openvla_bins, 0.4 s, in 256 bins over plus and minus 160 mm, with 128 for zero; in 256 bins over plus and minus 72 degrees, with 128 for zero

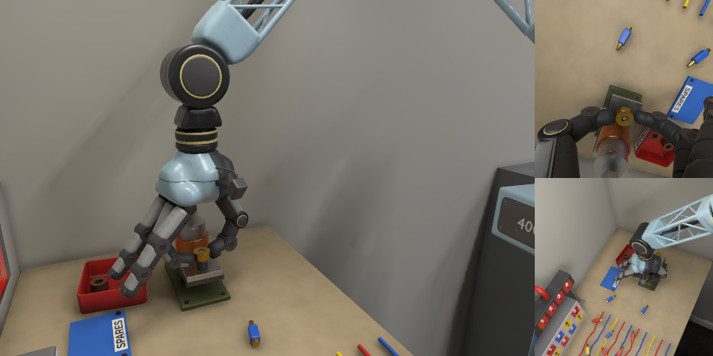R -102 126 596, -1 96 28, -76 18 -62, 25, tips 0 -24 158, 30 125 157, 0 25 160, -30 121 161. Camera 368, 0 -96 -29

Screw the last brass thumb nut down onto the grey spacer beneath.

128 128 128 128 128 128 8 128 141 119 128 119 134 128 102 113 128 118 136
